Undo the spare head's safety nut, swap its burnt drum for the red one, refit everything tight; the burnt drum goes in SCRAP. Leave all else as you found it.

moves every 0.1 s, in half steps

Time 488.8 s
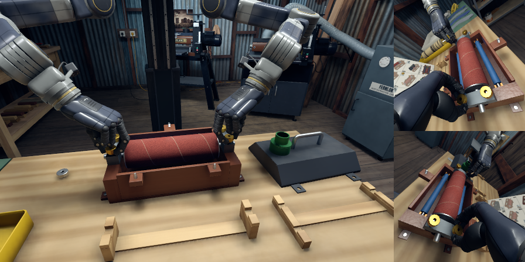C529 R447570353499600501600501495017t515530624i524562625m506563625r490543556l478542551e364502397 L521570367501600500594499534018t516471624i524438625m506439626r490457556l478458551e585507441

R498500501497570499500e477440513 L499500503501572502500
R498500501497550499500t500517494 L499500503498552501500
R498500501500540500500 L499500503499540498500
R498502501500538500500e515440484 L499500503500538500500
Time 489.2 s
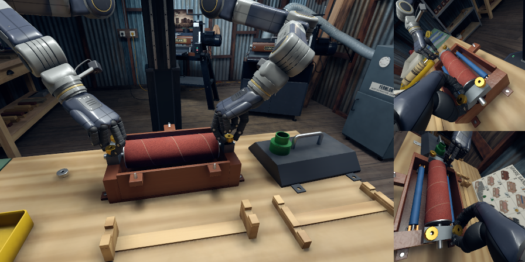C529 R448570353500600501591500458017t514530624i524562625m506563625r490543556l478542551e361490398 L521570367500600500600500495018t516471624i524438625m506439626r490457556l478458551e580509432

R498502501498538501500e531420475 L501500502500538500500
R498500501498538501500 L501502502499536498500
R499500503500538500500 L499500503501538497500
R499502503500540500500e495528502 L500500500502540499500
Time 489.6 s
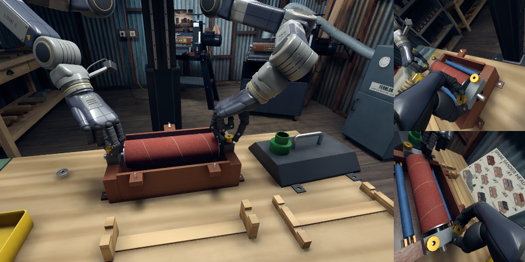C529 R448570354500600500575500434017t513530624i524562625m506563625r490543556l478542551e365478395 L521570367500600500594500466018t516471624i524438625m506439626r490457556l478458551e575508425

R498500501500542500500 L501500502500540500500
R498500501500542500500t503517495 L499500503499540498500e472488467
R498500501501542502500 L499500503499540498500
R498502501501562502500e513562490 L501502502499560498500
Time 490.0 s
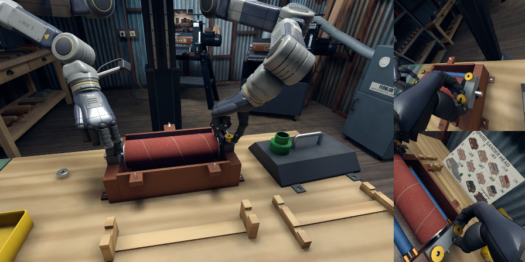C529 R448570353500600501549501413017t514530624i524562625m506563625r490543556l478542551e362490396 L521570367500600500578500438018t516471624i524438625m506439626r490457556l478458551e569506418

R498502501500588500500 L501500502499588498500
R498500501498604501500e565576460 L499500503499604498500e426476439
R498500501501610502500 L499502503500608500500t499484495m500508496
R499500503501604502500e591554454 L501500502500602500500e442478463
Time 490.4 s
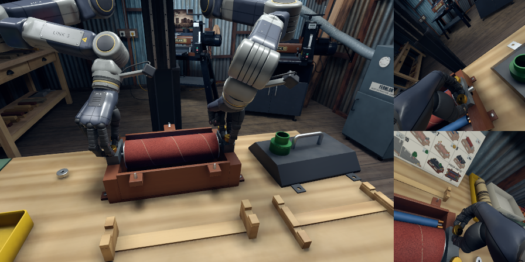C529 R448570353501600500474501403018t514530624i524562625m506563625r490543556l478542551e374506389 L521570367500600500512500401018t516471624i524438625m506439625r490457556l478458551e555502406

R499500503499590503500t502516496i499492498m500494498 L501500502500588500500t499485496m500507497
R500500504499534503500t501507498i499496499m500497499 L498500501499534498500t500493499i499503499m500504499
R498500505501464502500t500499500i500501500m500501500e471480509 L498500501499466498500t501500500i500499500m500501500
R497500503502418499500t500498500i500502500m500501500 L501500502500418500500t501502500i500498500m500499500e531514521
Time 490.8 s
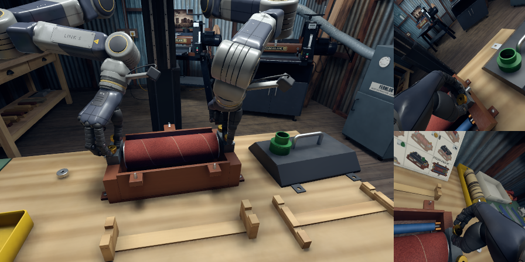C529 R448570353500600500468500405020t515528624i524564626m506564625r490543556l478542551e381509386 L521570367500600500505500400020t516472625i524437626m506438626r490457556l478458551e552500404

R497500503502400499500t499497500i500503500m500503500e415446540 L501502502498398501500t501503500i500497500m500498500
R499500503500392500500t499497500i500503500m500504500e418438546 L501502502498390501500t501504500i500496500m500497500
R500500504500388500500m500503500e435422540 L501500502500390500500
R500498504499408498500t500499500i500502500r500500501l500500501 L503496503501410502500t500501500i500498500m500496500r500501502l500501501
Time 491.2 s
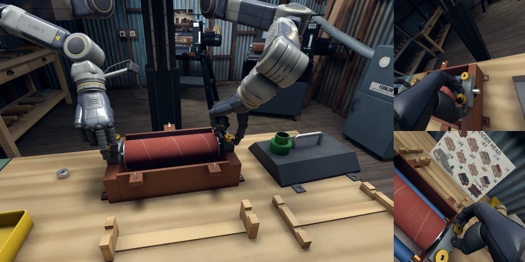C529 R447571353499600501545501411027t514525624i524567626m506567625r490543556l478542551e364495395 L522571367501600500575499434028t516476625i524433625m506435626r490457556l478458551e565505414

R499496503499438498500r500499502l500499502 L502496504499438503500t499499500i500499500
R499496503499452498500r500498502e505438496 L501498502498454501500m500497499r500503503l501503503e531506534
R499498503499456498500r500497503l500499502 L499500503500458500500m500499499r500502506l501501505
R498500501499458498500r500498503 L499500503500460500500r500500504l501501503
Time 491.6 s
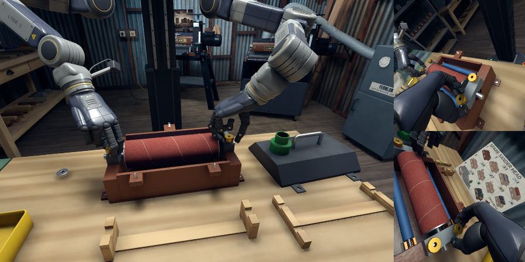C529 R447571354499600500574501433028t514525624i524568626m506568625r490540559l478541553e364481396 L522570367501600500594499466028t516475625i524432625m506432625r490460561l478461555e573507423

R500498500500462500500t501500500r500500505l501498503e521458488 L501498502498460501500r500500503l500500502
R499496498500464500500m501501500l501498503e496510502 L502498504498462501500r500500502l500500502
R501498502500464500500r500501503l501499503 L500498504501466502500
R500500504500464500500r500500502 L499498503500466500500r500500502
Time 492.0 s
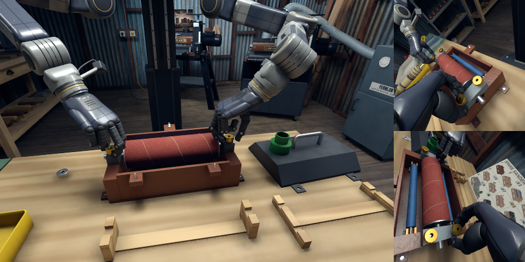C529 R447570353499600500590501456028t515525624i524568626m507568625r490540563l479539557e364480396 L522570367500600500600500493028t516475625i524432625m506432625r490460564l478461557e578509430

R500500504500464500500r500500502l500500502 L498500501500466500500r500500502l501500502e516498526
R499500503500464500500r500500502 L499500503500466500500r500500502
R501500502500456500500l500500502 L502498504500458500500
R501500502500436500500e517558490 L502500504498436501500l500500501e524494544
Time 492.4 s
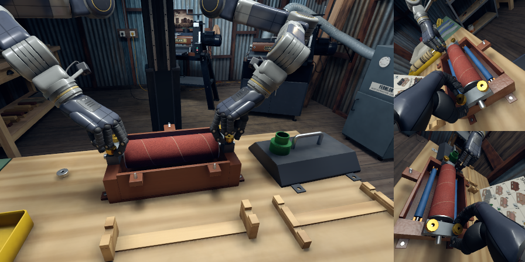C529 R447571353499600500599501487028t515525624i524568626m507569625r490540565l478539559e361493398 L522570367501600501597499525028t516475625i524432625m506432625r490459566l479461559e582509437

R501498502500420500500 L501500502499420498500e530464541
R501498502499420498500 L499498503500422500500
R501500502500428500500e553520461 L499498503498430501500
R499500503500432500500 L497500503500434500500e506494513
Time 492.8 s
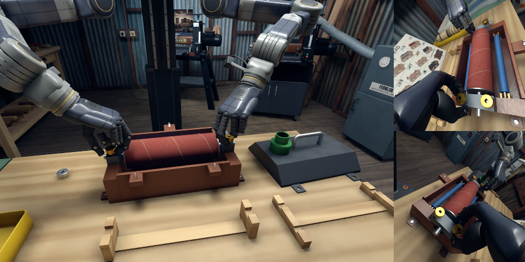C529 R447570353500600500590500543028t515525624i524568626m507569625r490540566l478539559e370501391 L522570368501600500568499573028t516475625i524432625m506432625r490460566l479461559e587501444

R501498502500432500500 L495500504501432502500e496550521
R501500502498430501500 L497498503499428503500e480596524
R501498502498426501500 L500496500498424501500e464620523
R499498503499416503500 L502498499499414498500e445616500
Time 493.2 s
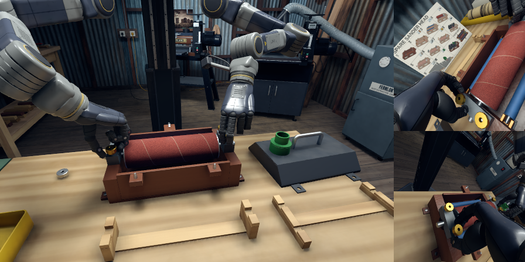C529 R447570353501600500554500584028t515525624i524568626m507569625r490540566l478539559e383501383 L521570368499600501519500598028t515475625i524432625m506431625r490460566l479461559e584518449

R499500503501402502500 L502500499501400497500
R500500500500422500500 L502500499499420498500
R500500500500466500500e535508491 L500498500499462498500
Re509520500
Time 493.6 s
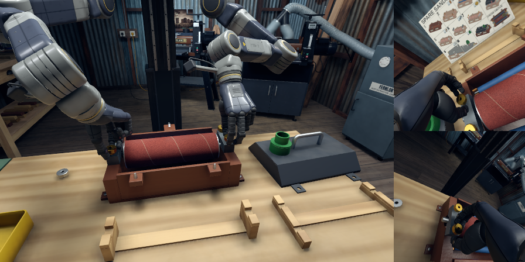C529 R448570353501600500513500599028t515525624i524568626m507568625r490540566l478539559e397500378 L521570367499600500474500597028t515475625i524432625m506431625r490460566l479461559e574532445

R498500505498482501500t500505500i500494500m500495500 L497500503502484499500t500494500i500506500m500504500
R498500505498440501500 L499500503502442499500e460518455
R501498502500410500500t500505500i500494500m500495500 L498500501500410500500i500506500m500504500
R503498501501408502500t500499500i500494500m500495500e559478489 L498502501500406500500t500499500i499502500m501500500e427524430
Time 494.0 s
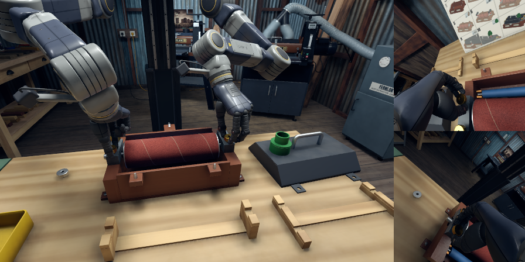C529 R448570353501600500466500594020t516529625i524564626m507564625r490540566l478539559e404500377 L521570367499600500433499574021t515471625i524437626m506435625r490460566l479461559e566536437

R501498502501440502500t500504499i499495499m500498499 L499502503502440499500t501493498i499503499m500502499
R498498501500508500500t500511497i498492497m499496498r500500498l501501498 L499500503501508497500t502487496i499506498m500505498r500500497l500500497
R498500501497566499500t501518495i498490496m499493497r500500497e473512503 L501500502499566498500t502482494i498509497m500508497l501500497
R498500501497596499500m499493497l501501497 L502498504500594500500r500500497e573472566
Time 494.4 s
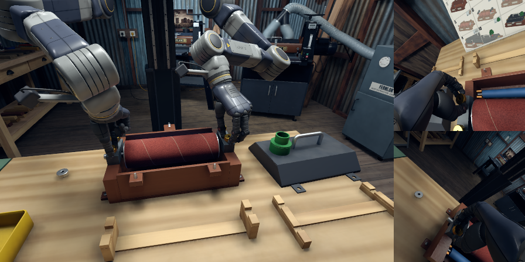C529 R447571353500600500480500598018t514530624i524562626m506564625r490541563l479540557e405500377 L521570367500600501445499584018t516469624i524437626m506436625r490460563l479461557e565536436

R501500502500608500500t504517495i498490497m500492497r500500497 L502498504500606500500i498509497r500500497l501499498
R501498502500610500500r500500497l500500498 L501500502500610500500l501499498e572446566
R499498503499604498500m500492497l500500498 L501500502500606500500i499510497r500500497l500500498
R498498501499594498500r500500497l500500498 L502498504499596503500r500500497l500500498
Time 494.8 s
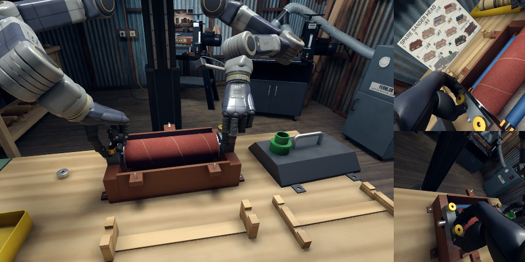C529 R447571353500600499557500582018t515530624i524562626m506563625r490540560l479540555e387505382 L521571368501600501521498598018t516469624i524437625m506436625r490460560l479460554e580525449

R498498501500584500500 L501498502499586503500
R499498503500580500500r500501497l500501498e432516544 L501500502499582503500t500484495m499508497r500499497l500499498
R499498503499578498500 L501498502500580500500
R499498503499578498500e440504547 L502498499500578500500
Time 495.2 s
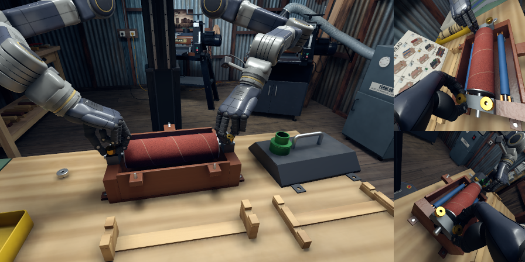C529 R447570353500600500594500535018t515530624i524563626m506563625r490541557l479541552e371509392 L522570368502600501574498568018t516469624i524437625m506436625r490459557l479459552e585514448

R499500503500584500500i498489496r499501499l500501498 L502498499499584503500m500507498r499499499l500499499
R499498503500590500500e449470538 L500498500499590503500
R499498503500582500500e462428517 L500498500498582501500
R499498503500562500500r500501499e485414496 L500498500500564500500r500499499
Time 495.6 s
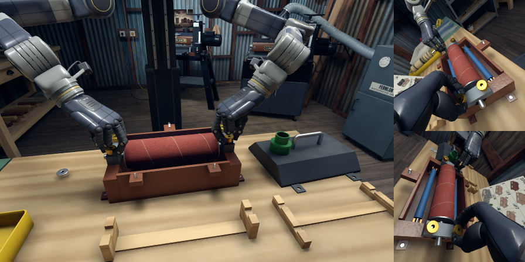C529 R447571353500600500597500474017t514530624i524562626m506563625r490542557l478542551e360501400 L522570367500600500599500513018t516469624i524437625m506436625r490458556l478458551e581514438

R499498503500548500500e500428489 L500498500500548500500t499486496i498508498m500506498
R499498503498544501500e509434485 L500498500500542500500t500485495i498509497
R499498503498542501500e518430481 L498498501500542500500t500484495i498510497m500507497
R499498503500542500500 L498498501500544500500
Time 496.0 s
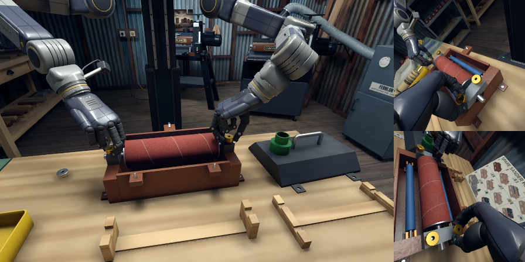C529 R447571353499600500583500444017t514530624i524562626m506563625r490543556l478542551e362485397 L522570367500600500598500479018t516469624i524437626m506436625r490457556l478458551e576513429

R500498504502544499500 L498498501500544500500
R500498504500546500500 L498498501499546498500
R499498503500548500500 L498498501499546498500
R499498503500550500500e504554498 L498498501499546498500e466482458
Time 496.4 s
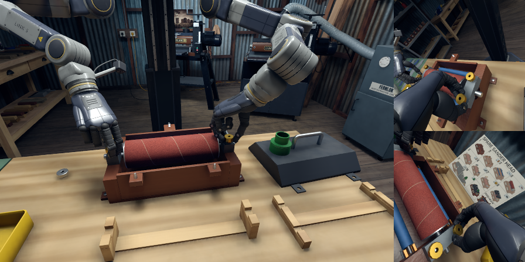C529 R448571354500600500559500419017t514531624i524562625m506564625r490543556l478542551e361491398 L522570367500600500585500447018t516469624i524437626m506436625r490457556l478458551e570511421

R499498503501566502500 L498498501497564499500
R502498504501592502500e543578474 L498498501498590501500t498484495m500506498e435474435
R501498502500608500500 L498500501500606500500
R501498502498610501500e590566451 L496498502499610498500e430472446
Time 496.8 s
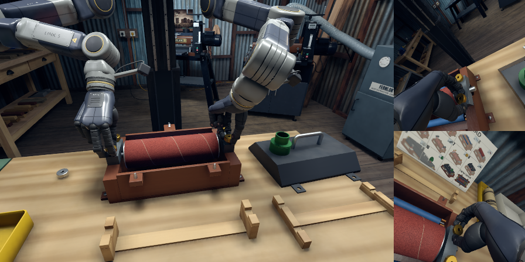C529 R448571353501600500494501400017t514530624i524562625m506563625r490543556l478542551e369506393 L522570367499600500532500405018t516469624i524437626m506436625r490457556l478458551e559506409

R502498504499602503500t505516495 L496498502499602498500
R502498504502592504500e589542464 L496498502499590498500
R500498504501560502500 L496498502499558498500
Rt504515496i498490497 Lt499485496i499509498
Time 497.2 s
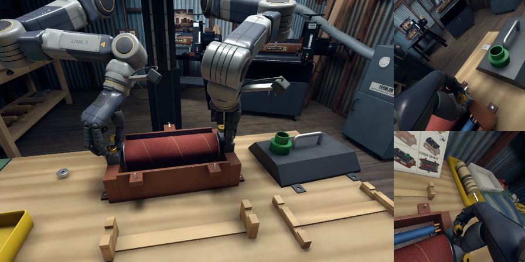C529 R448571353501600499444500417017t515530624i524562625m506563625r490543556l478542551e385515387 L522570367500600500479500402018t515469624i524437626m506436625r490457556l478458551e550502403

R500498504501502502500t502507499i499496499m500497499 Lt500494498i499504499m500503499
R500498504501496502500t500499500i500501500m500501500 L497498503500496500500t500501500i499500500m500500499
Rt500498500i500501500m500502500 Lt500502500i500498500m500498500
Rt500497500i500502500m500503500 L499500503t500503500i500497500m500497500
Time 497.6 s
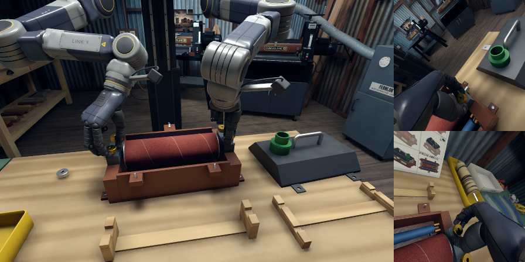C529 R448570354500600500445500417022t515529624i525565626m506566625r490543556l478542551e385515386 L521570367499600500480500402022t516471624i524434626m506434625r490457556l478458551e550502403

Rt500496500i500503500m500503500 Lt500503500i500497499m500497500
Rt500497500 Lm500498500
Li500499500
Ri499502500r500498503l500499501 Li500499500r500500503l501502502
Rr500498506l501498505 Lt499501500r500501504l500501503
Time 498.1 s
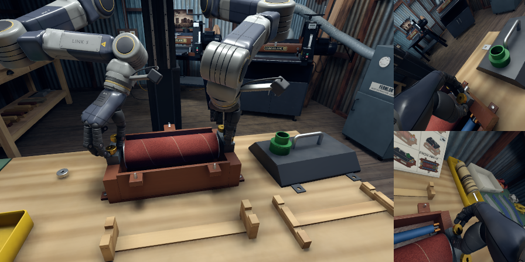C529 R448570354500600500445500417028t514525624i524568626m506568626r490542557l478542551e385515386 L521570367500600500480500402027t516473624i524432626m506432625r490458557l478459552e550502403

Rr500498506l500498504 L502500504r500502507l501502506
Rr500500503l500500504 Lr500501504
Rr500500502l500499504 L502498504m501500500r500500504l500500503
Rr500500502l501499504 Lr500500502l500500502
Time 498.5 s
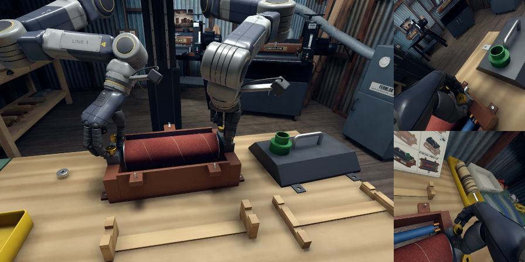C529 R448570354500600500445500417028t514525624i524569626m506568626r490541562l478540556e385515386 L521570367500600500480500402028t515474624i524432625m506432625r490459563l479461557e550502403

Rr500500502 Lr500500502l500500502
R501498502500490500500r500500502 L499498503500490500500r500500502
R501498502500458500500r500500502l500500501 L499498503500458500500e510504507
R498498501500426500500 L502500504500428500500r500501501
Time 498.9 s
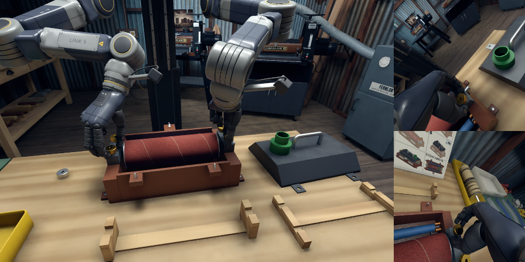C529 R448571353500600500457500410028t514525624i524569626m506568626r490540565l479539559e382513387 L521570367500600500494500400028t515474624i524432625m507432625r490459565l478461559e551502404

R497498503500406500500e415450536 L502498504499408498500
R497498503500396500500 L502498504500396500500
R498498505502392499500e425430543 L502500504498392501500e567526555
R500498504502400499500 L502498504500400500500
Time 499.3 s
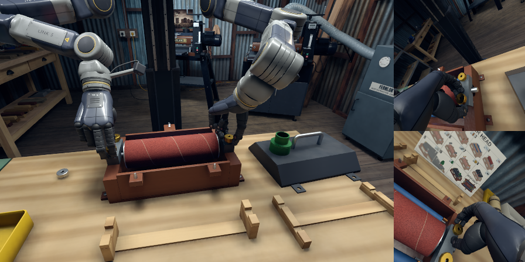C529 R447571354499600501531501405028t514525624i524569626m506568626r490540566l478539560e364501396 L522571367501600500564499423028t515474624i524432625m507432625r490460566l478461559e563508413

R500498500499424498500e476422511 L502498504501424502500
R500498500499444498500 L501500502500444500500
R500498500499452498500 L501498502500454500500e529508535
R500498500501454497500 L499498503498456501500
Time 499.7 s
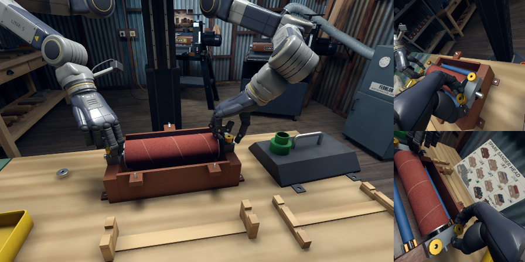C529 R447571354499600500572501431028t514525624i524569626m506568626r490540566l478539560e362485397 L522570367500600501593500463028t515474624i524432625m507432625r490460566l478461559e572511424

R497498499500458500500e517460488 L500498504498456501500
R499496498498460501500 L500498504500458500500
R501498502500460500500 L502500504500460500500
R500500504500460500500 L499500503500462500500
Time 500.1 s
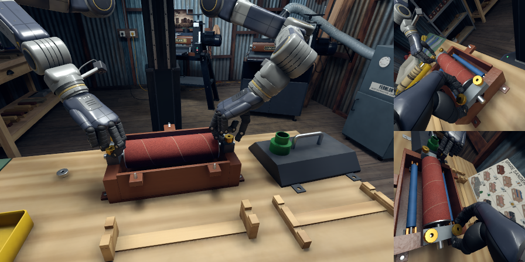C529 R447570353499600500590501456028t514525624i524569626m506568626r490540566l478539560e363483396 L522570367500600500600500495028t515474624i524432625m507432625r490460566l478461559e578514432

R500500504500458500500 L499498503500462500500e518504529
R501500502500454500500 L499498503500456500500
R501498502500434500500 L501500502500434500500e524502548
R501498502500414500500 L502500504500416500500
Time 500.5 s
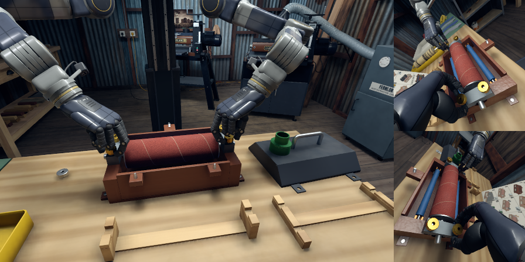C529 R447570353499600500600501494028t514525624i524569626m506568626r490540566l478539560e363497397 L522571367500600501595499533028t515474624i524432625m507432625r490460566l478461559e582515441

R501500502500410500500e555534457 L500498504500412500500
R501500502500414500500 L498498505500414500500e507520541
R501498502500416500500 L497500503500416500500e481572539
R499500503500414500500 L498498501500416500500e459596530
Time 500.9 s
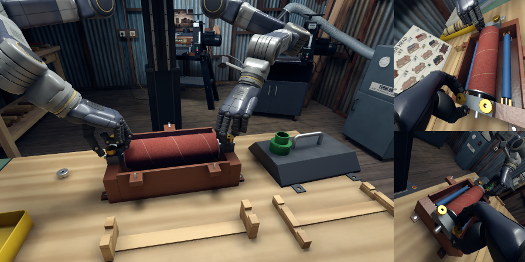C529 R447570353500600500583500556028t514525624i524569626m506568626r490540566l478539560e375502388 L522571368500600501556499583028t515474624i524432625m507432625r490460566l478461559e583521451

R499500503501414502500 L500498500500412500500
R501500502501408502500i500499500e593490458 L501500502500404500500
R500500500498398501500t501502500i500496500m500498500 L501500502500398500500t500498500i500501500m500501500
R499498503498392501500t501505500i500493499m500496500e594484471 L500500500502392499500t500495500i500505500m500505500
